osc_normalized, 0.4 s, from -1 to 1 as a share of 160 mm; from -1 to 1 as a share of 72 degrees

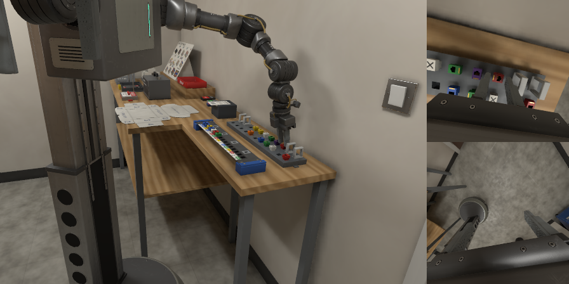R 329 -560 448, 0 0 -100, 0 -100 0, 110. L 586 318 51, 17 12 -98, 58 -82 0, 32. Base. Camera 558 -823 479, -21 91 -37, 97 24 3

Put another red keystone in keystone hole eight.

[0.000, 0.000, 0.000, 0.000, 0.000, 0.000, -1.00, 0.004, 0.000, -0.042, 0.000, 0.000, 0.000, 0.41, 0.000, 0.000, 0.000]
